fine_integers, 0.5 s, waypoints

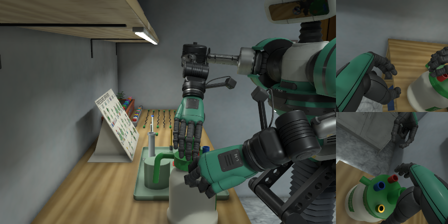R 413 98 214, 2 -5 -100, 33 94 -4, 96, tips 15 -22 117, 21 116 118, 4 116 119, -13 117 115, -28 114 95. L 434 283 212, -4 -73 -69, -100 -1 7, 27, tips 15 -26 124, 24 -68 125, 6 -68 125, -10 -41 66, -21 -39 60. Base. Camera 622 859 474, -17 -96 -20, -98 17 1
41302,9780,21416,5142,30739,-734,9600,1542,-2215,11717,2091,11614,11832,443,11649,11908,-1282,11715,11527,-2835,11408,9487,43439,28332,21161,17597,-16889,6858,2731,1509,-2560,12418,2363,-6772,12524,588,-6810,12465,-1024,-4050,6619,-2100,-3915,5957,0,0,0

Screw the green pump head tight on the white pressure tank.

41400,9823,21289,-10307,29708,-589,9600,1490,-2279,11717,2130,11651,11773,444,11716,11856,-1287,11718,11522,-2827,11405,9490,43457,28349,21118,17597,-16884,6854,2720,1526,-2578,12384,2362,-6791,12529,586,-6829,12472,-1033,-4082,6625,-2044,-3917,5936,2,12,2
